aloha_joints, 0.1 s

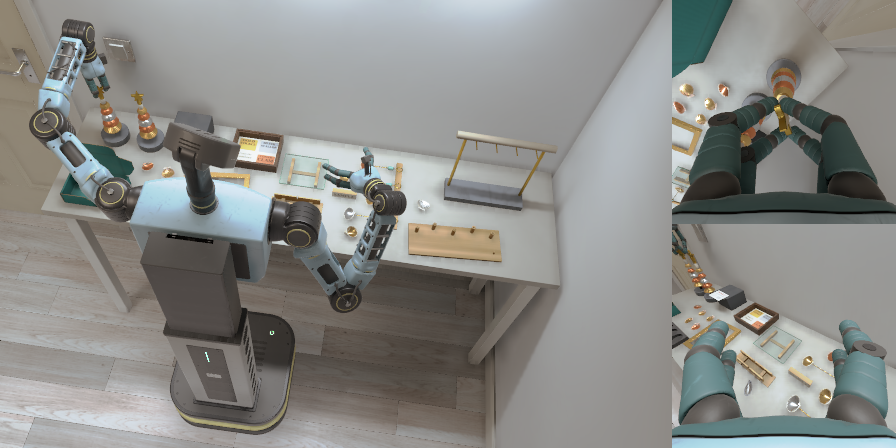R joints -16 23 68 144 -76 93 -116, 332 -330 273, 76 56 -34, 59 -81 0, 112, tips 19 -66 131, 19 66 131, -19 66 131, -19 -66 131. L joints 104 58 -89 61 90 -104 -138, 530 470 225, -1 1 -100, 77 63 0, 0, tips 19 3 128, 19 -13 130, -19 -2 129, -19 12 130. Torso joints 693. Base. Camera -719 -339 1608, 53 1 -85, 12 -99 6
[1.809, 1.011, -1.560, 1.057, 1.569, -1.824, -2.409, 0.00, 0.019, 0.003, 0.128, 0.019, -0.013, 0.130, -0.019, -0.002, 0.129, -0.019, 0.012, 0.130, -0.272, 0.396, 1.195, 2.507, -1.331, 1.617, -2.023, 1.00, 0.019, -0.066, 0.131, 0.019, 0.066, 0.131, -0.019, 0.066, 0.131, -0.019, -0.066, 0.131, 0.693, 0.000, 0.000, 0.000]

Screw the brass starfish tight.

[1.806, 1.013, -1.557, 1.058, 1.569, -1.818, -2.443, 0.00, 0.018, -0.005, 0.124, 0.020, 0.013, 0.114, -0.018, 0.013, 0.121, -0.019, -0.011, 0.117, -0.272, 0.396, 1.194, 2.506, -1.332, 1.617, -2.023, 1.00, 0.019, -0.066, 0.131, 0.019, 0.066, 0.131, -0.019, 0.066, 0.131, -0.019, -0.066, 0.131, 0.693, 0.000, 0.000, 0.000]
